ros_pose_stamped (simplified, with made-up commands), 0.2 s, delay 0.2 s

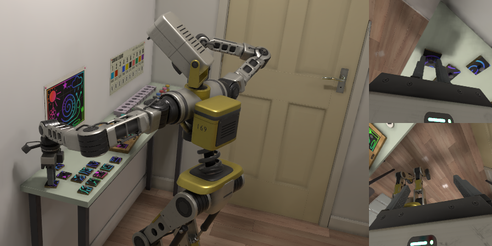R 269 -300 257, 0 0 -100, 0 -100 0, 110. L 305 489 26, 0 0 -100, 70 -71 0, 26. Base. Camera -942 1292 904, 57 -72 -39, -76 -65 9
right_pose: {position: {x: 0.2693, y: -0.3002, z: 0.2566}, orientation: {x: 1.000, y: -0.001, z: 0.000, w: 0.000}}
right_gripper: {position: 0.1100}
left_pose: {position: {x: 0.3049, y: 0.4893, z: 0.0260}, orientation: {x: 0.926, y: 0.378, z: -0.001, w: 0.000}}
left_gripper: {position: 0.0264}
base: {forward: 0.0000, left: 0.0000, turn_left: 0.000}

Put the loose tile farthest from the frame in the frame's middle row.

left_pose: {position: {x: 0.3054, y: 0.4894, z: 0.0254}, orientation: {x: 0.926, y: 0.378, z: 0.000, w: 0.001}}
left_gripper: {position: 0.0003}
